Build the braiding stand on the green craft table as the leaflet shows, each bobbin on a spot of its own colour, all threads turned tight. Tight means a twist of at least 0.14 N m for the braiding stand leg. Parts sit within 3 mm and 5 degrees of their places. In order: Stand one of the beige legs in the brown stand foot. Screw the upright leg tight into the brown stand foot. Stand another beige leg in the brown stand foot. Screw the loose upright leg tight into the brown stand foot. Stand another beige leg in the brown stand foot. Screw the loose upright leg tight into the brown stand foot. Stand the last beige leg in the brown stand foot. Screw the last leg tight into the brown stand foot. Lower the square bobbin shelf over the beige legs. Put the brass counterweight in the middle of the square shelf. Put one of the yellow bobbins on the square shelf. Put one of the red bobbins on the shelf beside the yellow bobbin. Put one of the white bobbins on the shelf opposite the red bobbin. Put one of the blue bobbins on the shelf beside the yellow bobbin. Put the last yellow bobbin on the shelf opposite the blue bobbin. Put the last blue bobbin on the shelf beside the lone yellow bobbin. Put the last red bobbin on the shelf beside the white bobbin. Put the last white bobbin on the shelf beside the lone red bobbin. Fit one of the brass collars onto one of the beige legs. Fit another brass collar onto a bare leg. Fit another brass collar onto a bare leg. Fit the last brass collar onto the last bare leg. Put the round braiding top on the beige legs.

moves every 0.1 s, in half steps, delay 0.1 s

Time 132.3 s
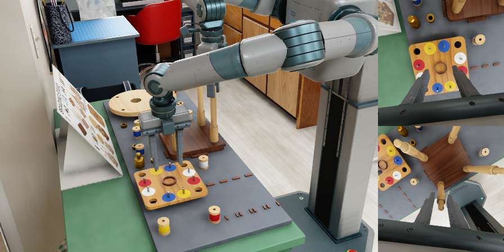C528 R513634548500600500529500596032e491557629 L477663492499600506595499531059e557570466

R503498500500348500500
R501498502500346500500 L503502500
R502498503500346500500
R501498504499346498500
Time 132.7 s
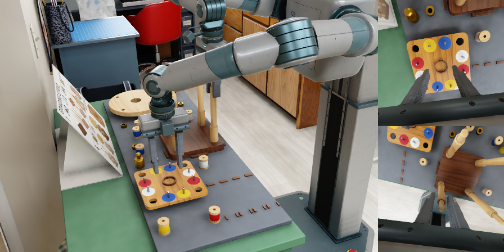C528 R513634547500600501449500586032e489563629 L477666491500600500595500531059e554569469

R501498504499346498500
R501498504499346498500e495528497
R501498502500346500500
R501498502500346500500
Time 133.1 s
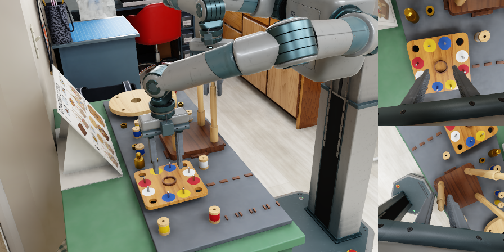C528 R513634548500600500402500520032e488568629 L477666491500600500595500531059e554569469

R502500503500346500500
R502500503500346500500
R502498503500346500500
R502498503500346500500
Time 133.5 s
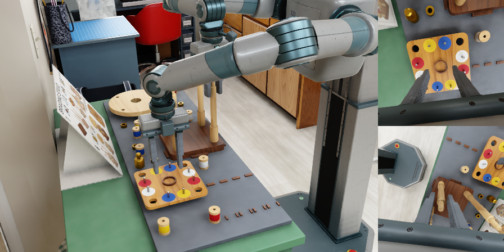C528 R513634548500600501420500441032e488572628 L477666491500600500595500531059e554569469

R502498503499346498500
R502498503499348498500
R500498503500348500500
R500498503500346500500
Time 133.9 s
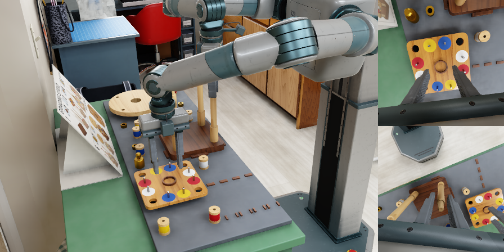C528 R513634548500600500490500401032e487576628 L477666491500600500595500531059e554569469

R501498502500346500500
R502498503500346500500
R502500503500346500500
R501498504500346500500
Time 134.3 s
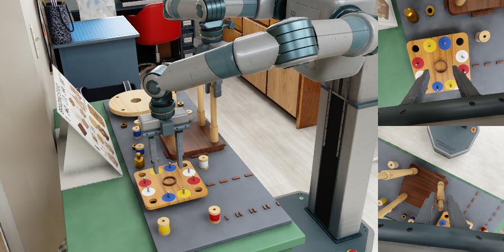C528 R513634547500600500567500426032e487579627 L477666491500600500595500531059e554569469

R501498502500354500500
R501498502500392500500
hold
hold
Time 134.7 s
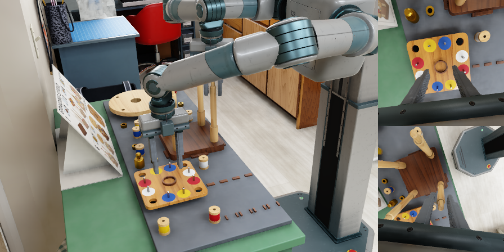C528 R513634547500600500599500489032e487581626 L477666491500600500595500531059e554569469

hold
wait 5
L501496504
hold
hold
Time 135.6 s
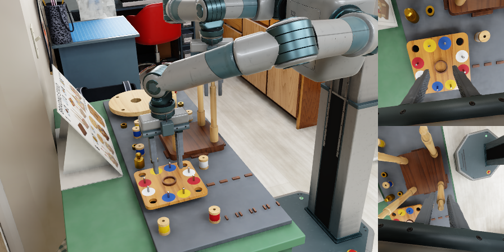C528 R513634547500600501600500495032e487582626 L477666491500600500595500531059e554569469

R502498503498500501469
R502498503498508501500
R502498503498548501500e500492503
R502498503498592501500
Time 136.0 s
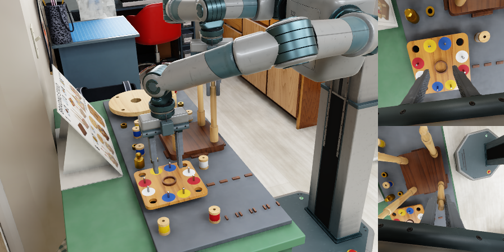C528 R513634547500600500600500495019e487582626 L477665492500600500595500531059e554569469

R502498503498628501500
R502498503498644501500
R502498503498650501500
R502498503498652501500
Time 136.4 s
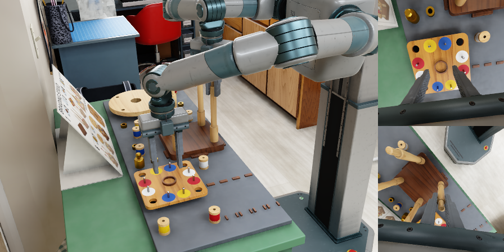C528 R513634547500600500581500441019e487579627 L477665492500600500595500531059e554568469

R502498503498654501500
R502498503498654501500
R502498503498654501500e501480504
R502498503500654500500
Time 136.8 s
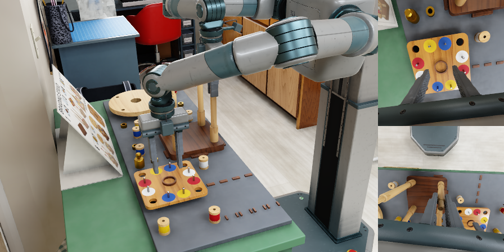C528 R513634548500600500511500401019e487577627 L477665492500600500595500531059e554568469

R504498502500654500500
R504498502500654500500
R504498502500654500500
R504498502500654500500
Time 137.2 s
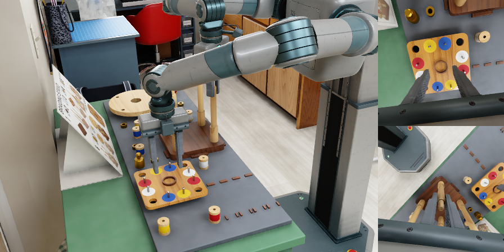C528 R513634548500600500434500425019e487574628 L477665492500600500595500531059e554568469

R504498502500654500500
R504498502500654500500
R504498502500654500500
R502498503500654500500e506472501
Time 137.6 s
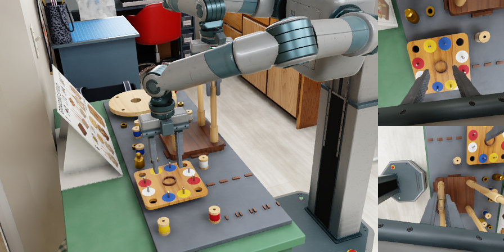C528 R513634548500600500400500499019e488571629 L477665492500600500595500531059e554568469

R501498502500654500500
R501498502500654500500
R501498502500654500500
R501498502500654500500
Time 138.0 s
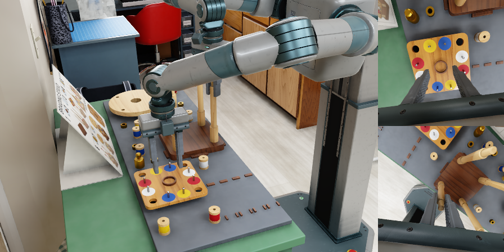C528 R513634548500600500432500574019e488566629 L477665492500600500595500531059e554568469

R502498503500654500500
R502498503500654500500
R502498503500654500500
R502498503500646500500
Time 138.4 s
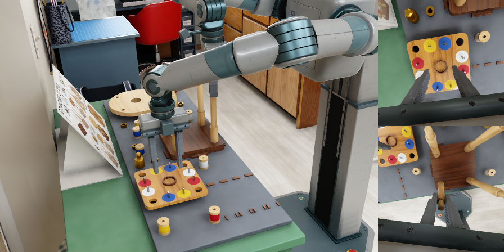C528 R513634548500600500509500600019e490561629 L477665491500600500595500531059e554568469

R502498503500608500500
hold
hold
hold
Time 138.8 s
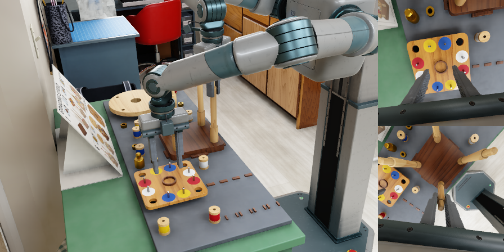C528 R513634547500600500567500574019e491557629 L477665491500600500595500531059e554568469

hold
hold
R502498503500502500512
R502498503500494500500
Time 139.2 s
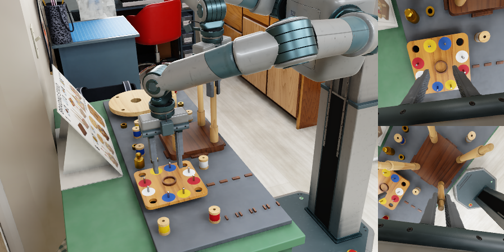C528 R513634547500600500570500572019e491557629 L477665492500600500595500531059e554568469

R501498504500456500500
R500498503500410500500
R500500503500374500500
R501500502500356500500
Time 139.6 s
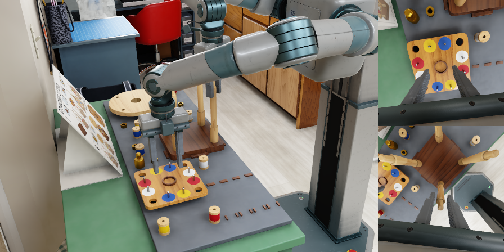C528 R513634548500600500555500583031e491558629 L477665492500600500595500531059e554568469

R501498502500350500500
R502498503500348500500
R502498503500346500500e493528501
R502500503500346500500
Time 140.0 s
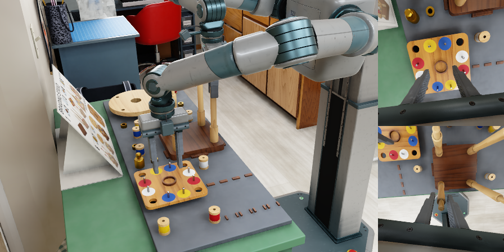C528 R513634548500600500480500598031e489564629 L477665492500600500595500531059e554568469

R500498503500346500500
R502498503500346500500
R501498502499346498500
R501498502500346500500
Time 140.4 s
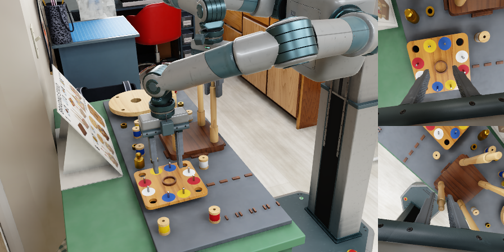C528 R513634548500600500414500551031e488568629 L477665492500600500595500531059e554569469

R502500503500346500500
R502498503500346500500
R502498503500346500500
R501498504500346500500
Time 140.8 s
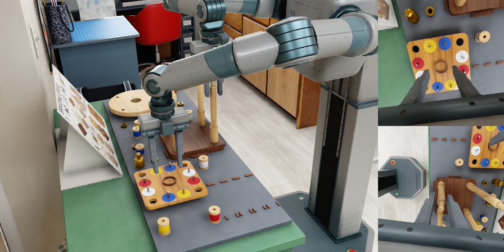C528 R513634548500600500405500470031e488572628 L477665492500600500595500531059e554568469

R500498503500348500500
R500498503500348500500
R501498502500346500500
R502498503499346498500
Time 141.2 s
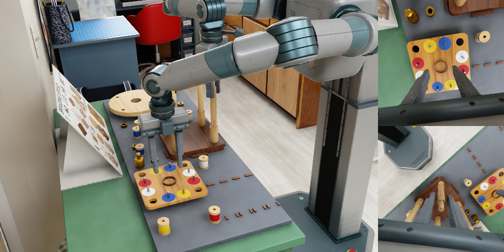C528 R513634548500600500458500409031e487576628 L477665492500600500595500531059e554568469

R502498503500346500500
R502498503500346500500
R502500503500346500500
R502498503500346500500
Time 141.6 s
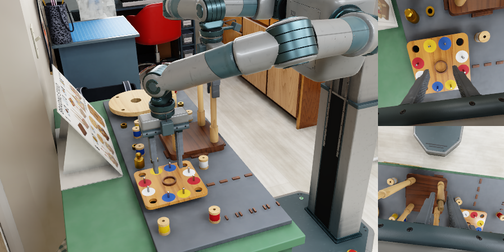C528 R513634548500600500539500408031e487579627 L477665492500600500595500531059e554568469

R500498503500346500500
R500498503498354501469
R501500502500394500500
R502498503500446500500
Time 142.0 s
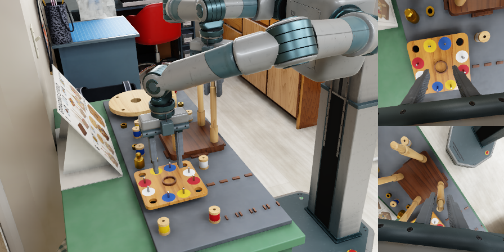C528 R513634548500600500591500458030e487581627 L477665492500600500595500531059e554568469

R502498503500522500500
R502500503500584500500e499488506
R502500503500624500500
R502500503500644500500
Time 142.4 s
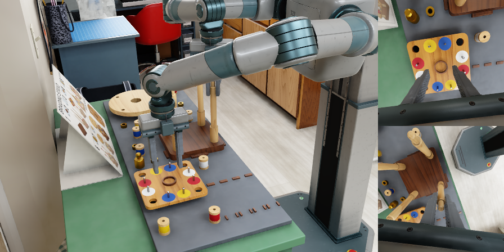C528 R513634548500600500596500474019e487581627 L477665492500600500595500531059e554569469

R502500503500650500500
R502500503500652500500
R502500503500654500500
R502500503500654500500
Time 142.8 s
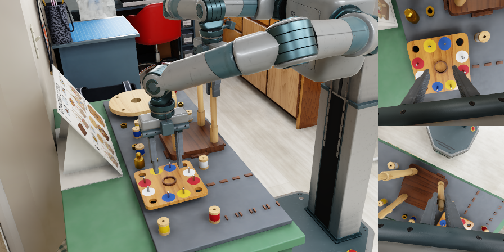C528 R513634548500600500549500413019e487578627 L477665492500600500595500531059e554569469

R502500503500654500500
R502500503500654500500
R502500503500654500500
R502500503500654500500
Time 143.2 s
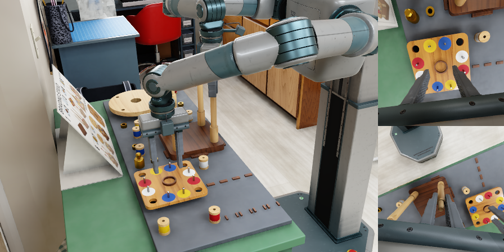C528 R513634548500600500478500402019e487576628 L477665492500600500595500531059e554569469

R502500503500654500500
R502500503500654500500
R502500503500654500500
R502500503500654500500
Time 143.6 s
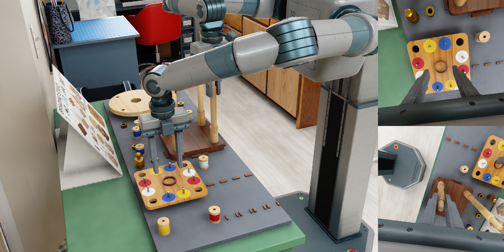C528 R513634548500600500408500460019e487573628 L477665492500600500595500531059e554569469

R502500503500654500500e504476502
R502500503500654500500
R502500503500654500500
R502500503500654500500
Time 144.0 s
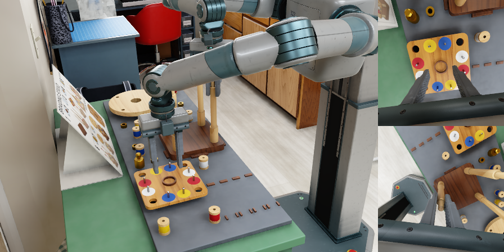C528 R513634548500600500409500541019e488569629 L477665492500600500595500531059e554569469

R502500503500654500500
R502500503500654500500
R502500503500654500500
R502500503500654500500
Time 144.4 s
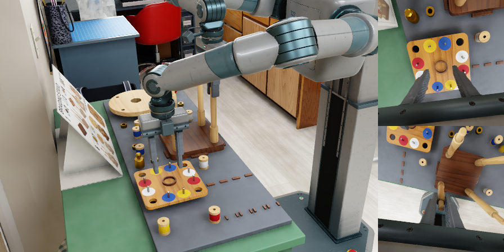C528 R513634548500600500460500592019e489564629 L477665492500600500595500531059e554569469

R502500503500654500500e510466500
R502500503500646500500
R502500503500608500500
hold
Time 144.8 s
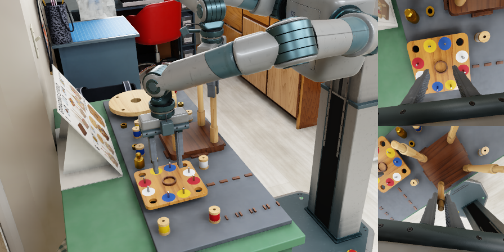C528 R513634548500600500550500587019e490559629 L477665492500600500595500531059e554569469

hold
hold
hold
hold
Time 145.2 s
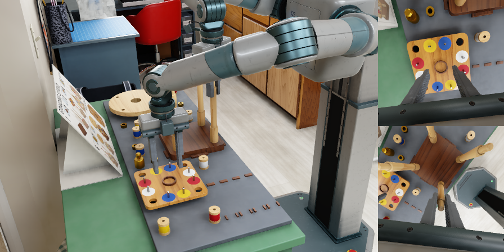C528 R513634548500600500571500570019e491557629 L477665491500600500595500531059e554569469

R502500503500500500512
R504500502500494500500
R503498500500454500500
R501496502500410500500
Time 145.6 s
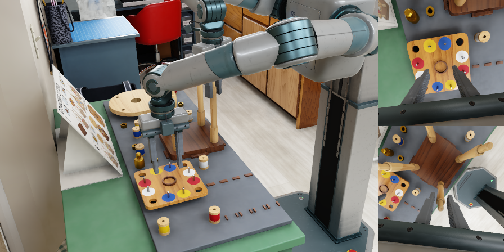C528 R513635548500600500571500570031e491557629 L477665492500600500595500531059e554569469

R500498503500374500500
R501498504500356500500
R501498504500350500500
R502498503500346500500
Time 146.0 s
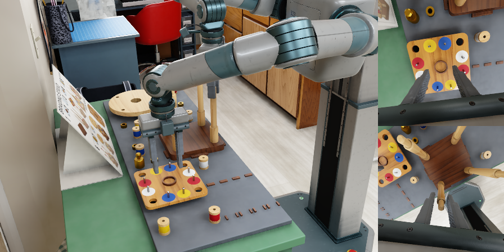C528 R513634548500600500523500597031e490561629 L477665491500600500595500531059e554569469

R501498502500346500500
R501500502499346498500
R501498502499346498500
R502498503500346500500
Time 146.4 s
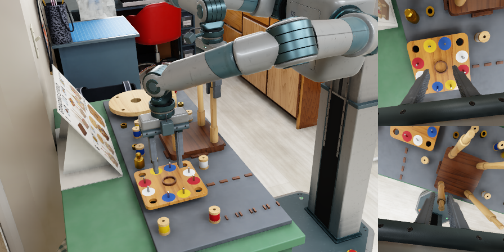C528 R513634547500600500443500582031e489566629 L477665492500600500595500531059e554569469

R501498504498346501500
R502498503498346501500
R502498503500346500500
R501498502500346500500
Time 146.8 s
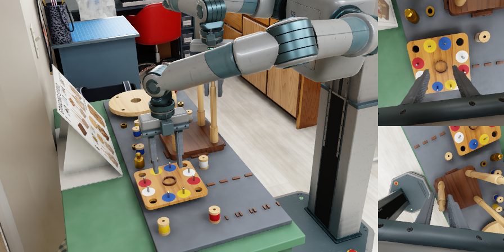C528 R513634548500600500401500513031e488571628 L477665492500600500595500531059e554569469

R501500502500346500500e498520497
R501500502500348500500
R502498503500348500500
R502498503500346500500
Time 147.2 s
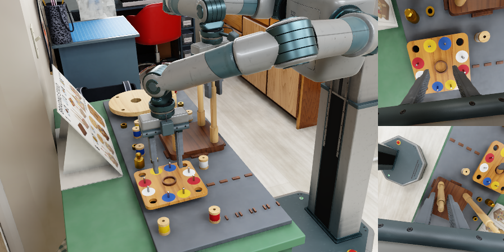C528 R513634547500600500418500443031e487574628 L477665491500600500595500531059e554569469

R501498504500346500500
R501498504500346500500
R501498504500346500500
R502498503500346500500
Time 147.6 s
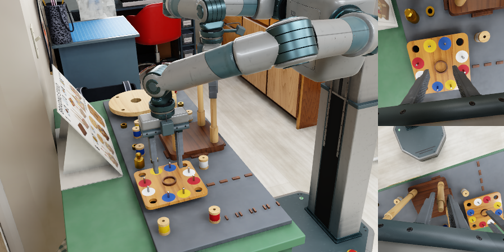C528 R513634548500600500497500400031e487577627 L477665492500600500595500531059e554569469

R501498502500346500500
R501498502500346500500
R501498502500346500500
R502498503500354500469
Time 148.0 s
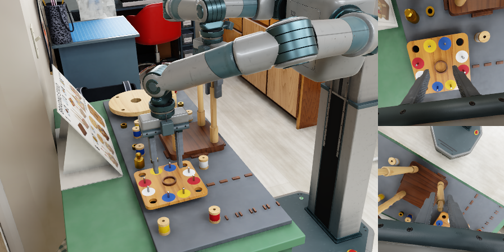C528 R513634547500600500572500431031e487580627 L477665492500600500595500531059e554569469

R502500503500394500500
R501500504500448500500
R502500503500522500500
R502500503500582500500
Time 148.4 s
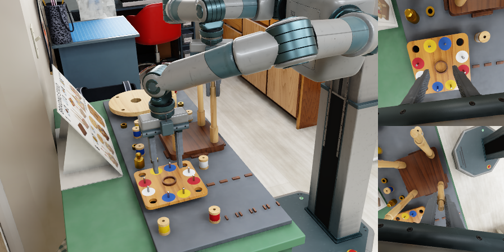C528 R513634548500600500599500487019e487582627 L477665492500600500595500531059e554569469

R502500503500624500500
R502500503500644500500
R502500503500650500500
R504500502500652500500
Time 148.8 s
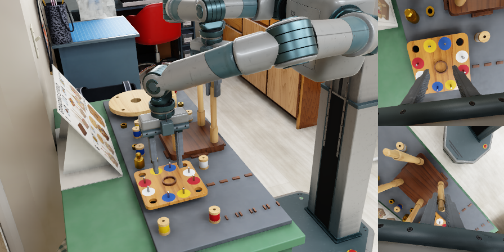C528 R513634548500600500579500439019e487581627 L477665492500600500595500531059e554569469

R504500502500654500500e501482502
R504500502500654500500
R504500502500654500500
R504500502500654500500
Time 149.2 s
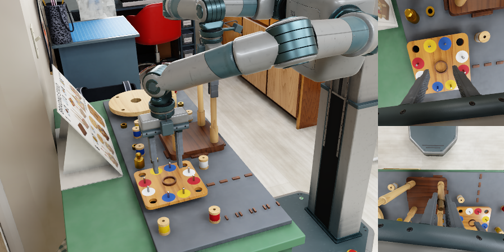C528 R513634548500600500508500400019e487578627 L477665492500600500595500531059e554568469

R504500502500654500500
R504500502500654500500
R504500502500654500500
R504500502500654500500
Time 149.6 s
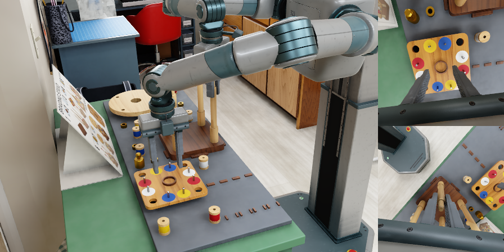C528 R513634548500600500431500427019e487575628 L477665492500600500595500531059e554569469

R504500502500654500500
R504500502500654500500e504474502
R504500502500654500500
R504500502500654500500
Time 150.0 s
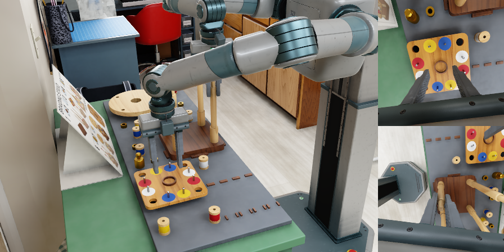C528 R513635548500600500400500502019e487572628 L477665492500600500595500531059e554569469

R504500502500654500500
R504500502500654500500
R504500502500654500500
R504500502500652500500
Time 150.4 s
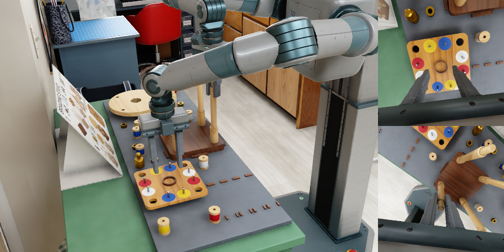C528 R513635548500600500435500576019e488567629 L477665492500600500595500531059e554569469

R504500502500654500500
R502500503500654500500
R502500503499654498500
R502500503499646498500
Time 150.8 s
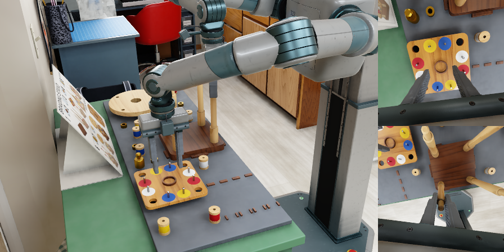C528 R513635548500600500512500599019e489563629 L477665492500600500595500531059e554569469

R504500502500608500500
hold
hold
hold
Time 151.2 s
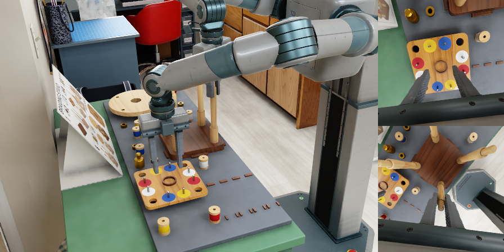C528 R513635548500600500570500572019e490559629 L477665491500600500595500531059e554569469

hold
hold
R502498503500500500500
hold
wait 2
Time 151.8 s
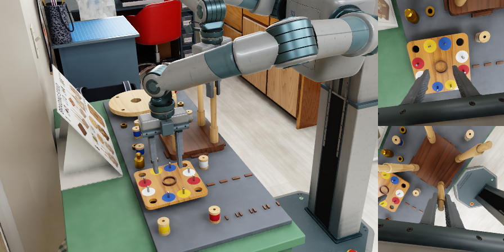C528 R513635548500600500573500569019e491558629 L477665492500600500595500531059e554569469

R502498503500500500500
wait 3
R502498503500500500512
hold
R504500502500492500500
R501500502499454498500
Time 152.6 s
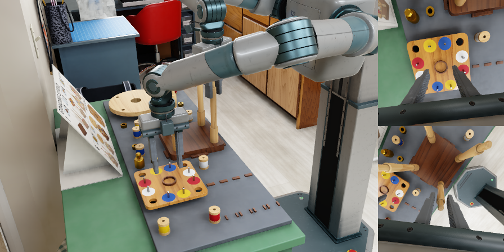C528 R513635548500600500573500569031e491558629 L477665491500600500595500531059e554569469

R501500502499410498500
R500498503499374498500
R502498503500356500500
R502498503500350500500
